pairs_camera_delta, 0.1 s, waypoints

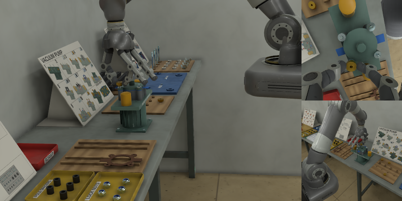R -108 -73 1580, 6 96 27, 84 10 -53, 21, tips 0 -24 176, 30 124 158, 0 20 178, -30 124 158. Base. Camera 541, -6 -96 -27

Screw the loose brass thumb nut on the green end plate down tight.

position x=+0 y=-1 z=-1 rotation rx=+1.6 ry=+28.1 rz=+7.9 grip=-16 thumb thumb_x=+0 thumb_y=+5 thumb_z=-1 index index_x=+0 index_y=-10 index_z=+8 middle middle_x=+0 middle_y=-4 middle_z=-2 ring ring_x=+0 ring_y=-11 ring_z=+9 | base forward=+0 left=+0 turn_left=+0.0
